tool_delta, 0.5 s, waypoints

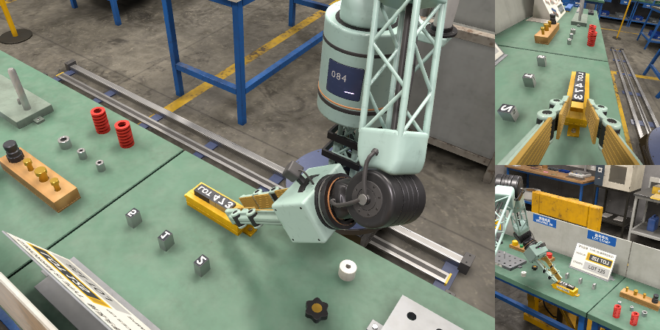R -24 674 621, -63 60 50, 62 0 78, 34. Camera 735, -2 67 75, 100 3 0

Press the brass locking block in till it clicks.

R520500503499500501500
